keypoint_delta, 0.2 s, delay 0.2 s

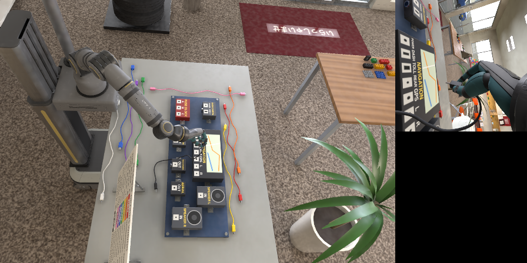R 131 1001 544, 48 83 -27, 77 -26 58, 1, tips 13 31 104, 13 51 105, 6 38 53. Base. Camera 1184, 9 85 52, 99 -11 0

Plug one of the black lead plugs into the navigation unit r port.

R489566443495473447487484444t503525488i505476488m500500500 B500500500
